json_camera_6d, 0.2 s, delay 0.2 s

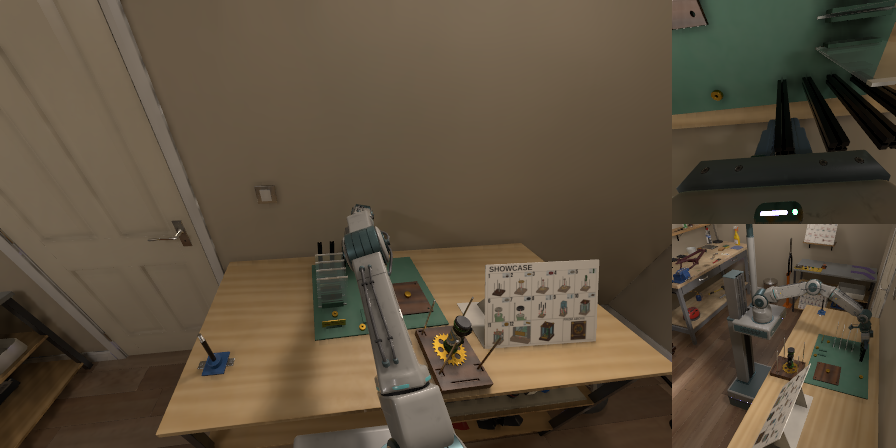R 92 106 1040, -4 65 76, -99 5 -9, 20. Base. Camera 811, 0 -83 -55
{"arm": {"position": [0.092, 0.106, 1.040], "rotation": [0.097, 0.760, -0.643, -0.995, 0.051, -0.090], "gripper": 0.020}, "base": [0.000, 0.000, 0.000]}

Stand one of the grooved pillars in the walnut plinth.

{"arm": {"position": [0.092, 0.087, 1.026], "rotation": [0.097, 0.759, -0.644, -0.995, 0.051, -0.090], "gripper": 0.009}, "base": [0.000, 0.000, -0.001]}
